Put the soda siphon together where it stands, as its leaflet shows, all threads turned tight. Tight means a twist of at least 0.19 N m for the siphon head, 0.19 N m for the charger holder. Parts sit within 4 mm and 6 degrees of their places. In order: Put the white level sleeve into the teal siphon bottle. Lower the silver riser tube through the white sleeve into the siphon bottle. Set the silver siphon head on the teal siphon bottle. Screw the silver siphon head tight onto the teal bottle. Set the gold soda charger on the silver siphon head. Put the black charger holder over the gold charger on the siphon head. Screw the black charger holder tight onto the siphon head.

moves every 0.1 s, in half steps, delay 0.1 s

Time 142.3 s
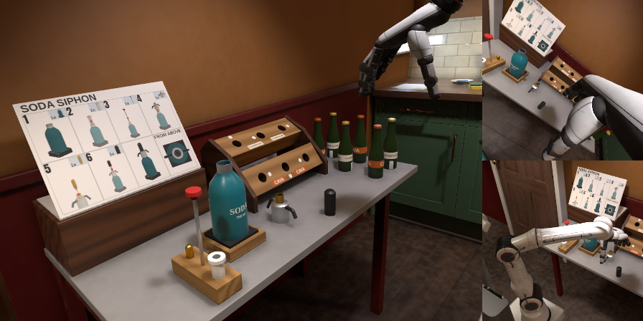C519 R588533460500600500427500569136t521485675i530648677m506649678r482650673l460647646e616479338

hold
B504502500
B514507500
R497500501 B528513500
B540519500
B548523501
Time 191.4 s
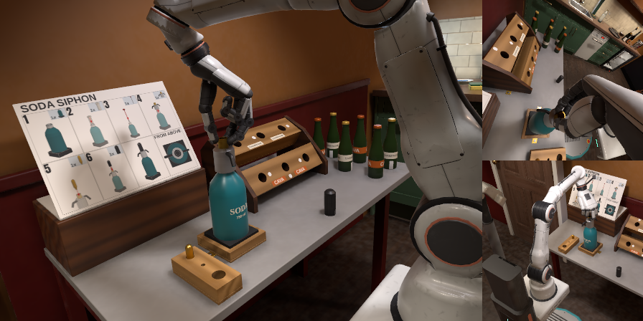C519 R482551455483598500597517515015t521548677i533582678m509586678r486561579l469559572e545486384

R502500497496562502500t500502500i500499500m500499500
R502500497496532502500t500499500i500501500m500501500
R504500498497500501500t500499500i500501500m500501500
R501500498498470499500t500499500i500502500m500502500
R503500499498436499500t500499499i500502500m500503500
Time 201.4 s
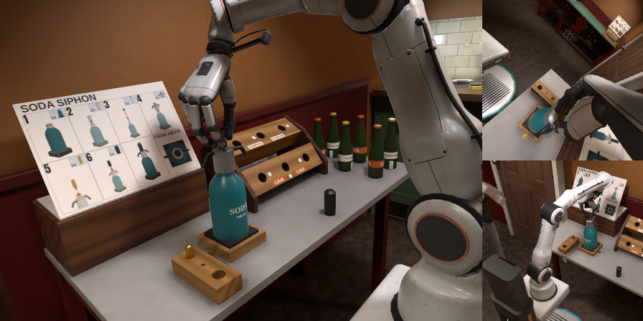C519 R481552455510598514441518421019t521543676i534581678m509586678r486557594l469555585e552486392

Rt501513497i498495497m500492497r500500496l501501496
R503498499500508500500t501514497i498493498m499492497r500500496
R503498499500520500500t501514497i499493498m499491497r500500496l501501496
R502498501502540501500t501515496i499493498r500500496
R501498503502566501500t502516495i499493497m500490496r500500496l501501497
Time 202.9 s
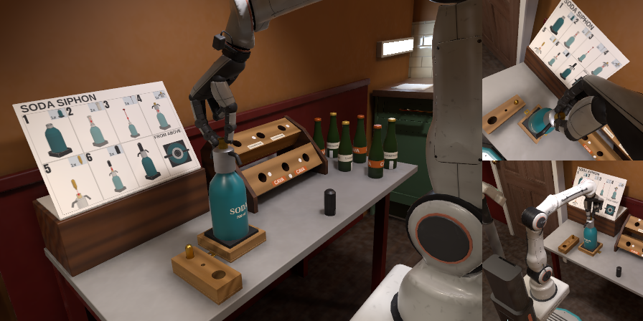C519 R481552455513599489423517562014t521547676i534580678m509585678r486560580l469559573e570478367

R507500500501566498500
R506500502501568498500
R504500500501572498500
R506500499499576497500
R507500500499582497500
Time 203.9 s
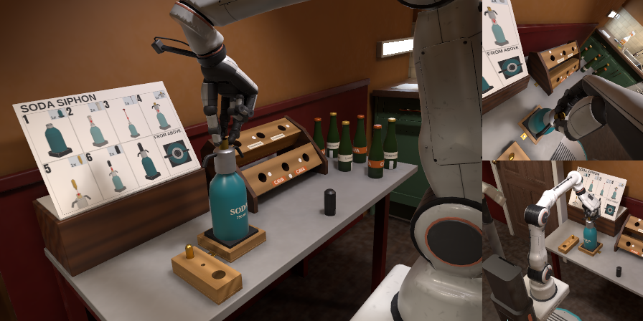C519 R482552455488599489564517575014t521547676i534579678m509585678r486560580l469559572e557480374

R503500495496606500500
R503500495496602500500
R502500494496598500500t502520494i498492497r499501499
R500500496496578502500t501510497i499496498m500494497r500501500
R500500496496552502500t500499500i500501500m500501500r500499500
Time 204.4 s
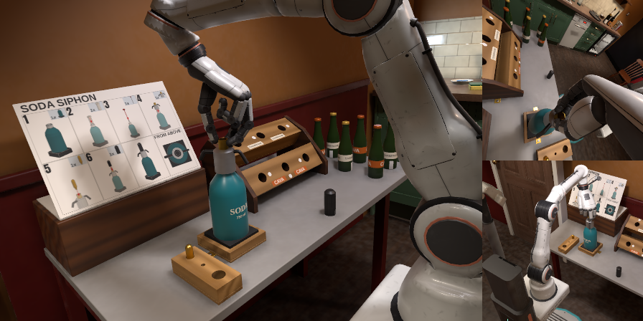C519 R482552455483598503598517496014t521547676i534580678m509585678r486561580l469559572e542487387

R500498496496520502500r500499500
R501498498497488501500t500499500i500501500m500502500
R503496499497452501500t500498500i500502500m500502500
R503494499498420499500t500497500i500503500m500503500
R502492501500402500500t499491500i500513500m500509500r500499502l500499502
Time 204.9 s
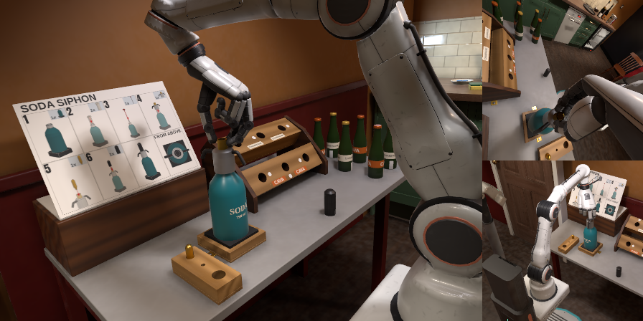C519 R482552455483599497597517517022t522543676i535584678m509588678r486560580l469559572e545486384

R499492502502392501500t500486500i499520499m500513499r500498509l501497508
R499492502502390501500t500483500i499520500m500516500r500500507l501498505
R497494501502388501500t500486500i499515500m500514500r500499504l501499503
R497494501502388501500t500493500m500509500r500500503l501498504
R497496501502388501500
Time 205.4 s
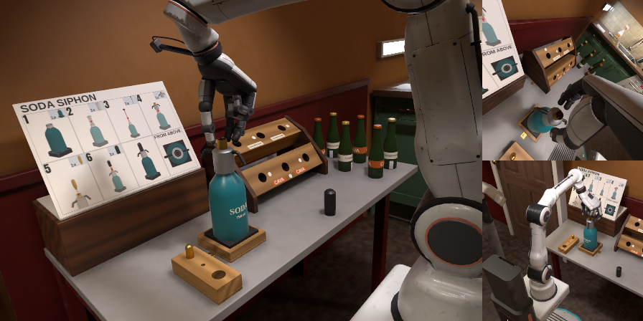C519 R482551455495598483536518592065t521523676i534609678m509609678r486558588l469556580e561479372

R498496499503396502500r500500503
R498496499502406504500r500500503l501500502
R500496500502416504500r500500503l500501502
R500498500502422504500r500499502
R501498498502426504500r500499502l500501501
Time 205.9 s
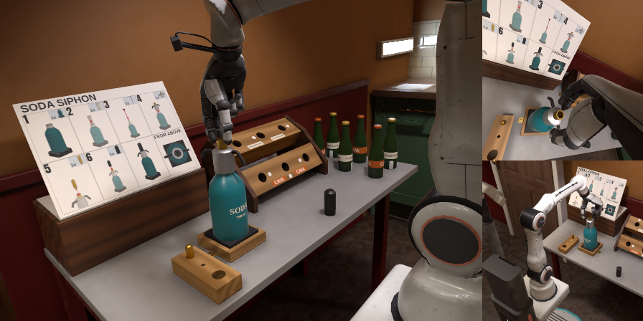C519 R482551455509598484455518587067t521522676i533610678m509610678r486558593l470555584e570478366

R500496500502430504500
R500496500502432504500
R498498499501430503500
R498500499501430503500
R500500500500428500500
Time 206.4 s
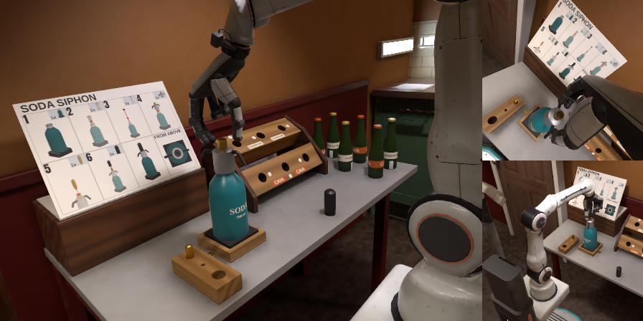C519 R481551455516598493411517541067t521522676i533610678m509610678r486557594l470555585e568479370

R501498498500428500500
R501498498499424502500
R501498498499422502500
R503500499500420500500
R501502498498416499500
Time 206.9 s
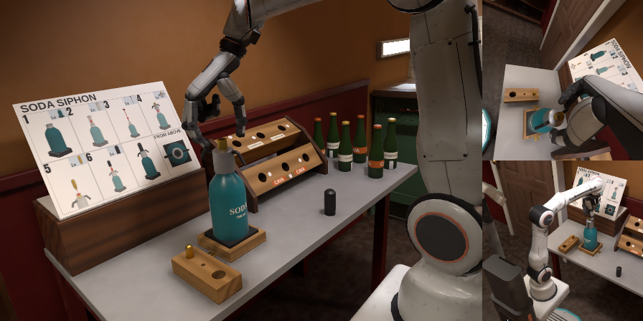C519 R482551455517598506405518473067t521522676i533610678m509610678r486557594l470555585e561481380

R501512498498418499500t500505500i500496500m500495500
R501532498498426499500
R503544499498442499500i500496500m500495500
R503546499498462499500t500503500i500496500m500495500
R503536499498480499500t500503500i500496500m500495500
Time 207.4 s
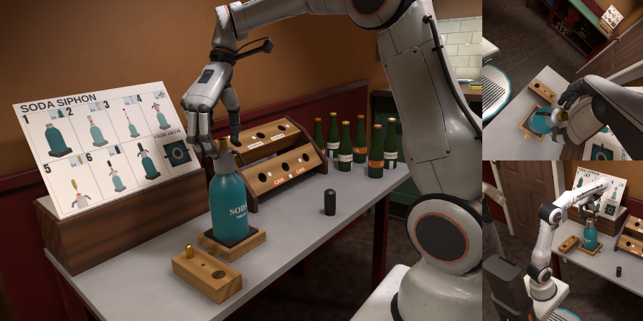C519 R481559455511598514437518425056t521527676i533605678m509604678r486557594l470555585e553485391

Rt500503500i500496500m500495500
R503502499500498500500t500503500i500496500m500501500
Rt500499500i500496500m500501500
Ri500496500
Rt500502500i500499500m500498500
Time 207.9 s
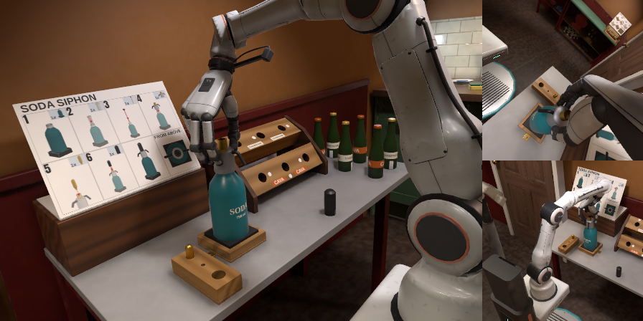C519 R481561455510598514440518422052t521528676i534600678m509603678r486557594l470555585e552486392

Rt501513498i499496499m500494498r500501497l501500498
R502498501500506500500t501522496i499491498m500490497r500500496l501501496
R502498501500518500500t502524494i499489497m500488496r500500496
R500498500500538500500t501523495r500500496l501501496
R500498500502564501500t501523495i499488497m499487496r500500496l501501497
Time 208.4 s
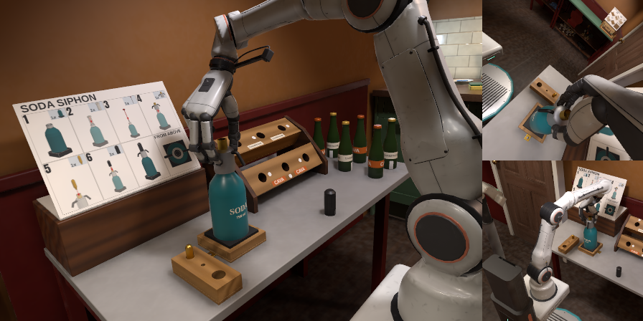C519 R481561455513598512429518432047t522532676i534599677m509601677r486557589l470557580e554485390

R502498501502580501500r500500496l500501497
R502498501501584503500r500501496l500501497
R501498503503584502500
R503498502503580502500t503523495r499501496l500501497
R503498502503576502500
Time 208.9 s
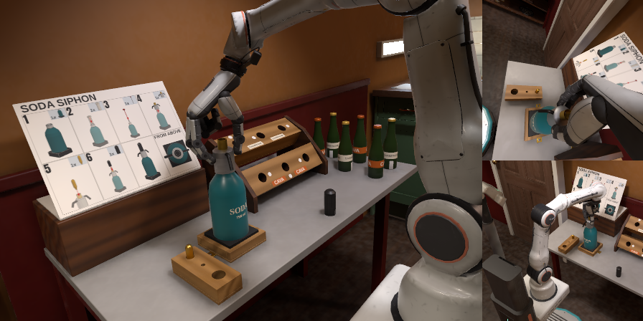C519 R481561455518598500402518499047t521532676i534599677m509601677r486558583l470558575e563480378

R503498502503574502500r499501497l500501497
R506498502503570502500
R506498502502566501500r500502498
R506498502503564499500
R504498500503564499500
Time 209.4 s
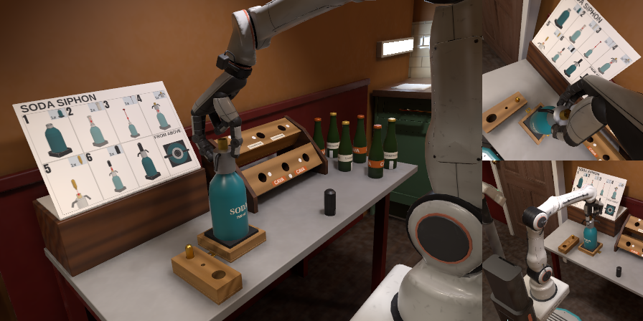C519 R481561455513598489421517559046t522532676i534599677m509601677r486560580l469559573e569478368

R504500500503564499500
R506500502503566499500
R507498500501566498500
R506500499501570498500
R504500500501576498500
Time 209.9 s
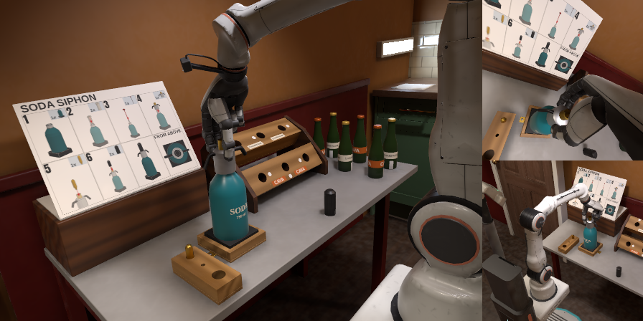C519 R481561455504599484472517594046t523532676i534599677m509601677r486560580l469559572e569478367

R504500500500580500500t500523495r500501499
R507500500500586500500
R506500499499574497500
R504500498499552497500
R503500499498528499500
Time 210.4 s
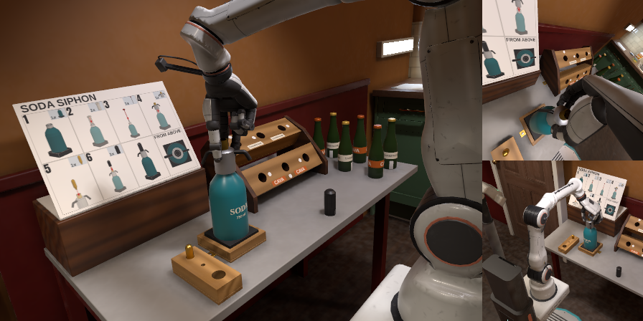C519 R481561455493599485537516591046t522532676i534599677m508601677r486561579l469559572e562479372

R503500499498510499500
hold
hold
R504498498500508500500
R504498498500518500500
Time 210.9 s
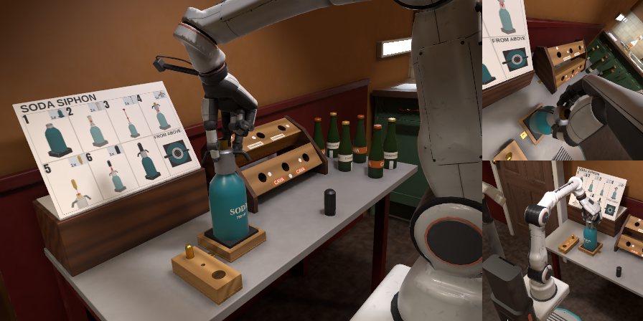C519 R481561455492599485544517588046t522532676i534599677m508601677r486561579l469559572e560480373

R504500498500526500500
R504500498500528500500
R504500498500530500500
R504500498500530500500
R504498498498530499500
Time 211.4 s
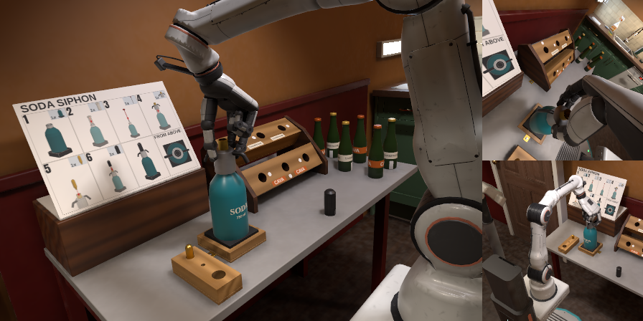C519 R482561455488599488565517574046t521532676i535599677m508601677r486561579l469559572e556481375

R504500498498528499500
R504500498500530500500
R504500498500530500500
R504500498500530500500
R504500498498528499500
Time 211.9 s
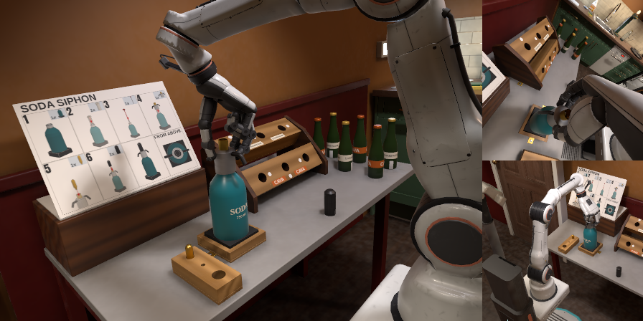C519 R482561455485599492583517553046t518532676i535598677m508601677r486561579l469559572e551483379

R504500498498522499500t506523495i497488498m500488497
R502500497500514500500
R502500497500510500500
R503498499500496500500
Rt508523495i497488497
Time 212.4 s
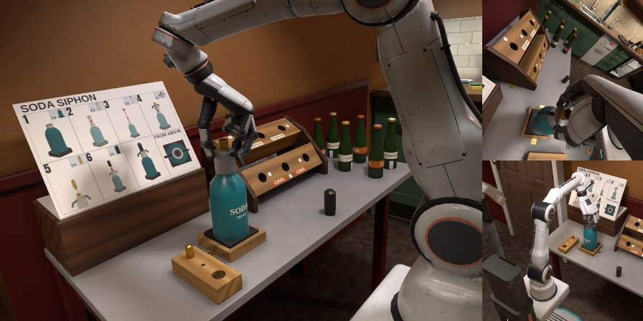C519 R481561455485599494588517545046t519532676i535598678m509601678r486561579l469559572e549483380

hold
hold
hold
Rt504513497i498493498m500493498
Rt500501500i500499500m500499500
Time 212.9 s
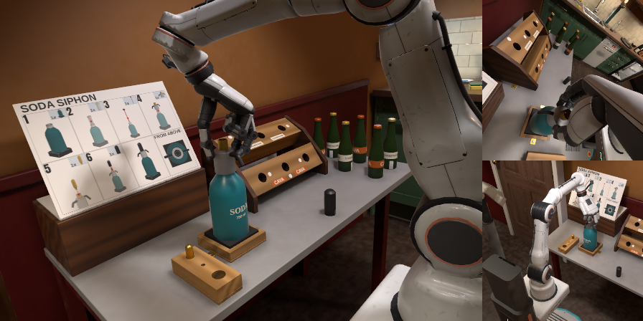C519 R482561455485599493587517547046t520532676i535598678m509601678r486561579l469559572e549483380

R504498498499498502500t500499500i500501500m500501500
R504494498t500499500i500502500m500502500
R504484498t500499500i500502500m500503500
R502468501500500500500t500498500i500502500m500503500
R502444501t500493500i499509500m500507500r500498503l500499502
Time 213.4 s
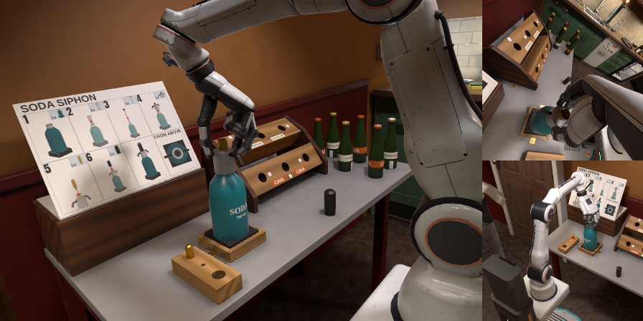C519 R482558455484598493586517547053t520529676i535602678m509604678r486561579l469559572e550483380

R503428499t501503500i499497500m500497500r500496514l501496512
R501430498t501511500i499488500m500489500r500497514
R498444496500496500500t501513500
R486462484500480496500t501511500i500494500m500489500
R474474467503458495500t500503500i500496500m500495500
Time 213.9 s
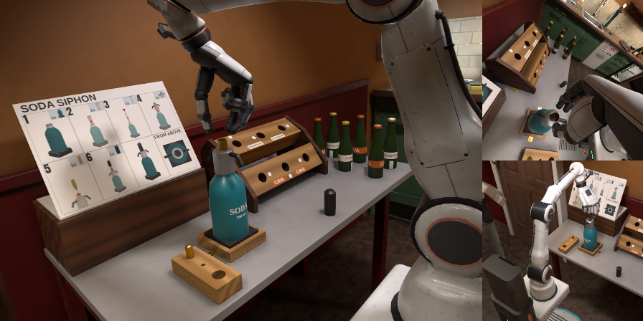C519 R481543454486599492584516552034t521539676i534593678m509594678r486557594l470555584e550483379

R458486447506436494500t500502500m500496500
R450496434507420493500t500499500m500499500
R446514429509414494500t501506499i499496499m500496499r500500499l500500499
R447534430509416497500t500502500i500500499m500499500r499500500l500500501
R452560434509422501500t500503499i500499499m500499499l501500500
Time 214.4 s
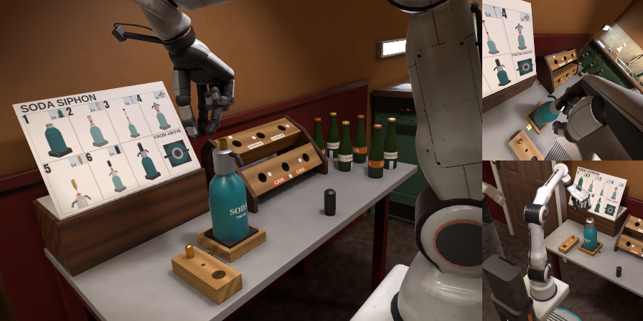C519 R468545438499600493531507595024t522543676i533588678m509589677r486557593l470555584e559480369

R459580442508430503500t499500500i500502500m500501500l500500501
R470594454507446504500
R477598466505460503500t500499501m500501501r501500500
R485600476502472504500l501500500
R490602482502480504500
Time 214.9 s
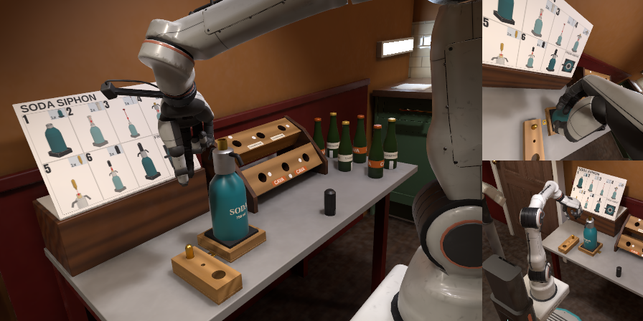C519 R460569427502600499484502599026t521543677i533590678m509590678r486557594l469555585e565479365

R496600488500488504500
R498594492500492504500
R499582497
R501568498
R501548498
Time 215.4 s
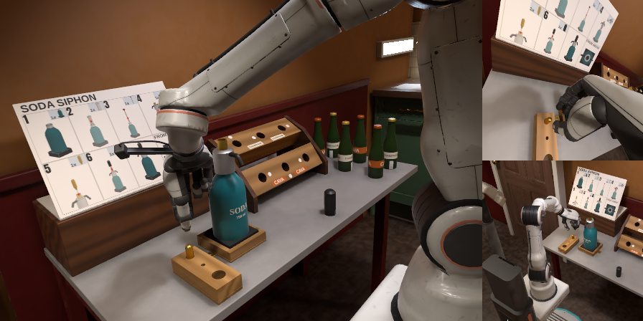C519 R458593425500600499477501597026t521543677i533590678m509590678r486557594l470555585e558480367

R503528499
R503512499
hold
R503498499500498500500
hold
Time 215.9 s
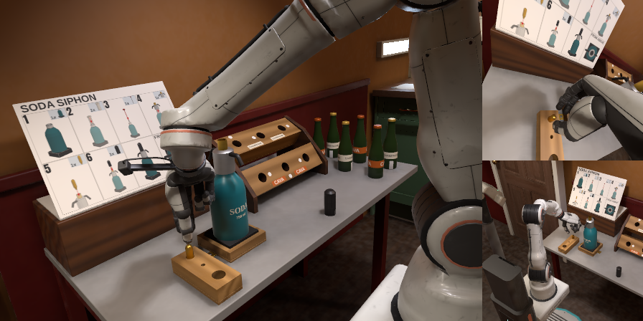C519 R458597425500600499477501597026t521543677i533590678m509590678r486557594l470555585e557480368

R502498501500500500500
hold
hold
hold
hold
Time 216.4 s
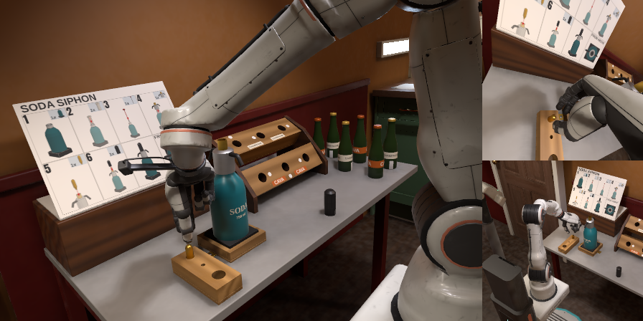C519 R458596425500600499477501597026t521543677i533590678m509590678r486557594l470555585e557480368

hold
R501508503
R498520506
R499534509502500501500
R499540509503500499500t500503500i500499501m500497500
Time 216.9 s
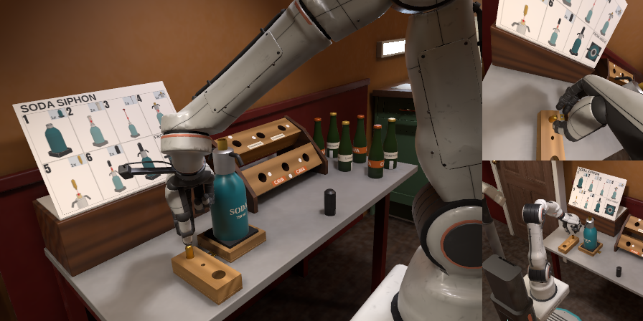C519 R458601426500600499477500597026t521543677i533590678m509590678r486557594l470555585e554481369

R500540504t500505500i500496501m500495500
R501534503t500505500i500495500m500495500
R503524499t500505500i500493500m500494500
R503516499t500505500i500494500m500495500
Rt500505500i500494500m500494500
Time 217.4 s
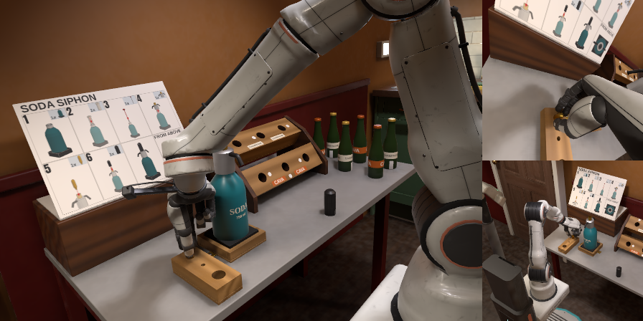C519 R458609426500600500477500597012t522550677i533583679m509582678r486557594l470555585e549482371

R502502501t499500500m500494500
Rt500504499i500497499m500498499r500500499l500500499
Rt501510497i499496498m500498498r500500496l500501497
Rt501511496l501501496
Rt501509497m500497498r500500496l501501496
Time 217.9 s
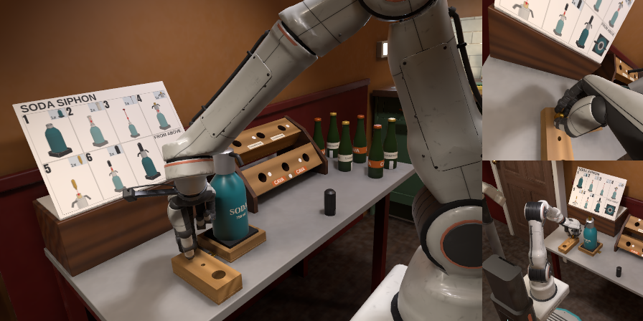C519 R457610427500600500477500597008t521551676i534581678m509581678r486557591l470556582e548482371

Rt501509497i499493498m500495498r500500496l501501496
Rt501509498r500500496
Rr499501496l500501497
Rt501510497r499501496l500501497
R502498501t501511497r500501496l500501497
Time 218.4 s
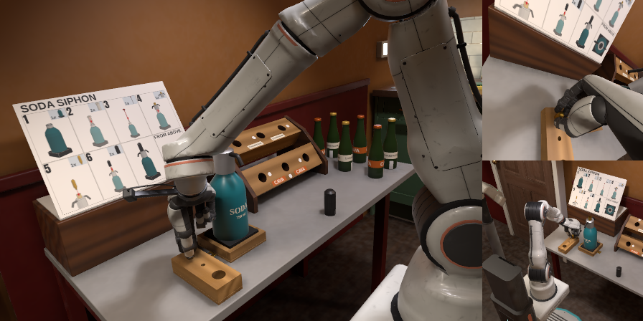C519 R457610427500600500477500597008t521551677i534580678m509580678r486558584l470558576e548482371

Rr500501496l500501497
Rl500501497
Ri498493498m500495498r499502498
Rt502512497
Rr499502499
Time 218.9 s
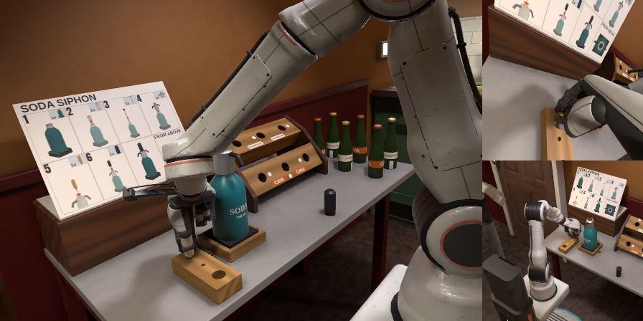C519 R457610427500600500477500597008t521551677i534581679m509580678r486559580l469559573e548482371

R502490501r500502499
R502476501i498492497m499494497
R503456499t501512496
R501438498t501513496
R499424497500494500500t502513496
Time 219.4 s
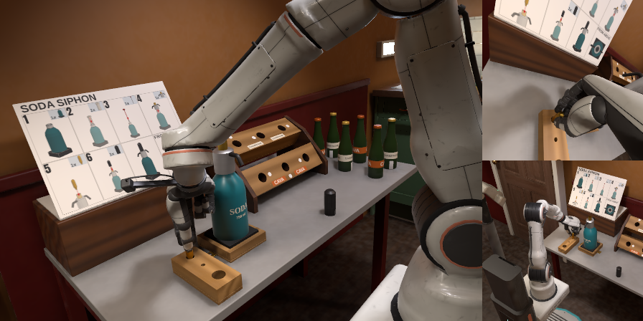C519 R457601427500600501477499597007t521552677i534581678m509580678r486561579l469559572e553481369

R499418497500484500500
R507416504500472500500
R515414517498460499500
R523420524498454499500
R521428526499456502500
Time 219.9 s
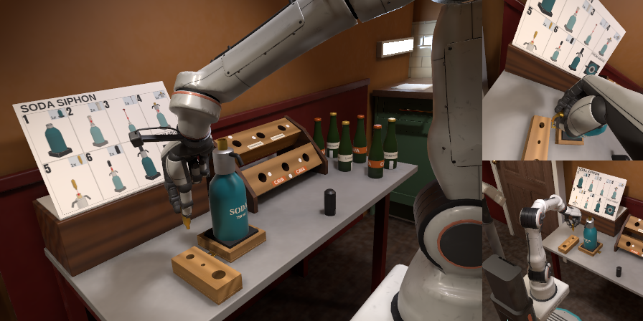C519 R460579429501600500450500587007t522552677i534581679m509579678r486561579l469559572e569478365

R523436524499460502500
R521444523500462500500
R521448523500462500500
R521448523500464500500
R521448523500464500500
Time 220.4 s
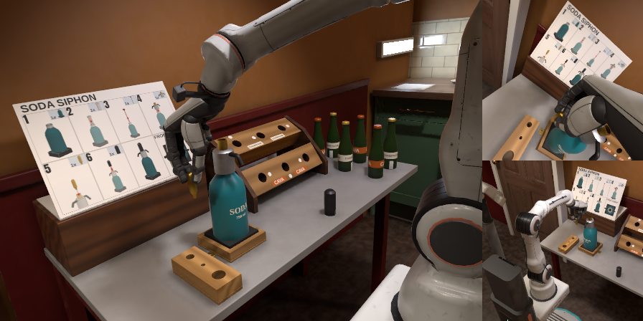C519 R465564435500600500423500563007t522552677i534581679m509579678r486561579l469559572e577478360

R521448523500462500500
R523446524500460500500
R524444525500458500500
R526440529500454500500
R527436532498448499500
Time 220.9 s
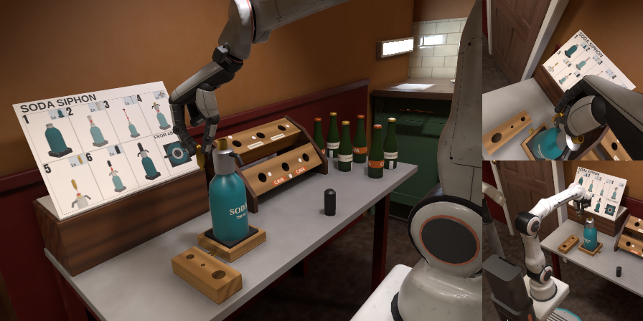C519 R471549442500600501404499529007t522552677i534581679m509579678r486561579l469559572e575478361

R529436533498444499500
R532436535498442499500
R534440539498438499500
R536448540497434498500
R531478537498444496500
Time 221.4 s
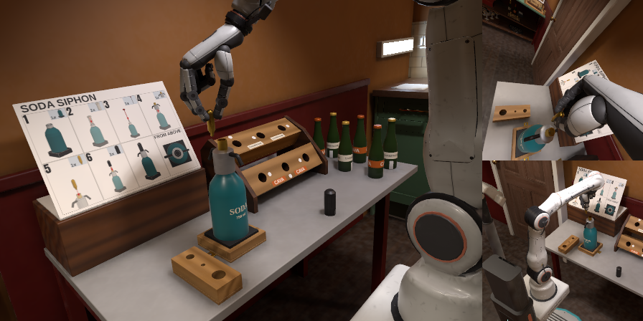C519 R479532452498600502404498473007t522552677i534581679m509579678r486561579l469559572e565480377

R523510527498458496500
R513524513498476496500m500496498
R507524504
R504516498
hold
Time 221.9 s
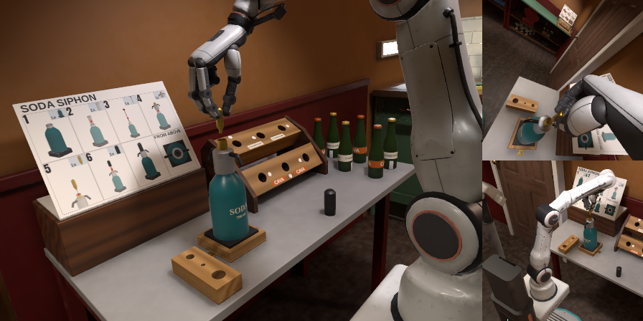C519 R482536456499600501411499455007t522552677i534581679m509580678r486561579l469559572e561482385

hold
hold
hold
hold
hold
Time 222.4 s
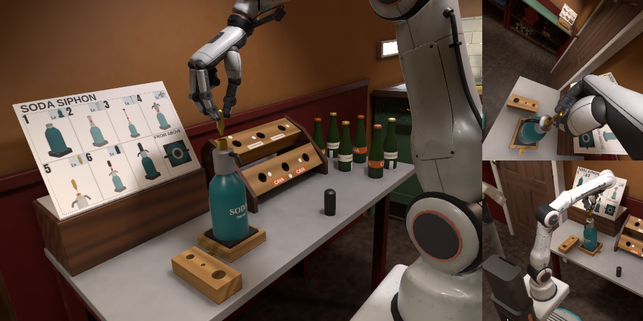C519 R482536455499600501411500455007t522552677i534581679m509580678r486561579l469559572e561482385

R502498497
hold
hold
hold
hold
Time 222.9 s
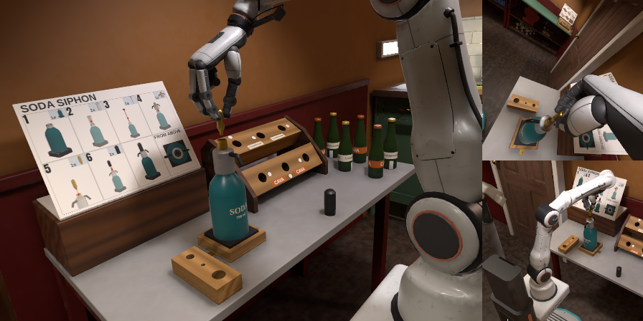C519 R482536455499600501411500455007t522552677i534581679m509580678r486561579l469559572e561482385

hold
hold
hold
hold
R502502501496500500500
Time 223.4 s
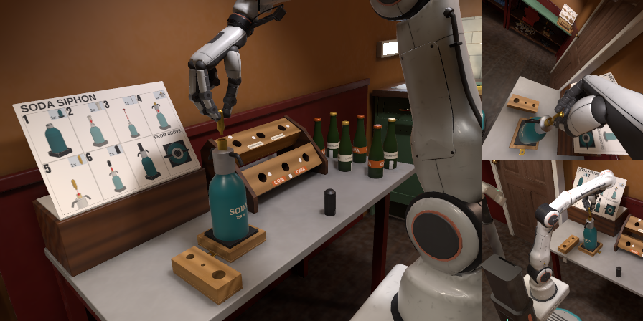C519 R482536455499600501411500455007t522552677i534581679m509580678r486561579l469559572e561482385

R501506503489500498500
R500510504485500497500
R501510503
R502510501
R503508499
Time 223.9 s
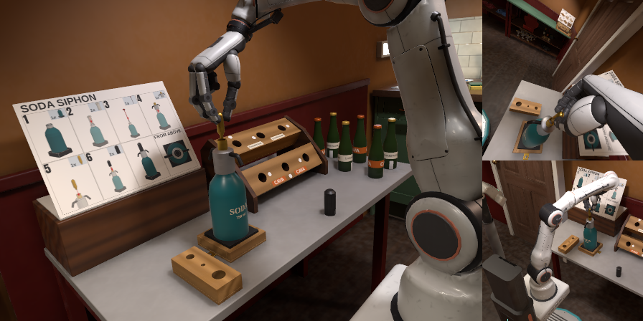C519 R482539456501600493411497455007t522552677i534581679m509580678r486561579l469559572e559484390

R503508499
R501510498
R502510497
R502508497
R503508499
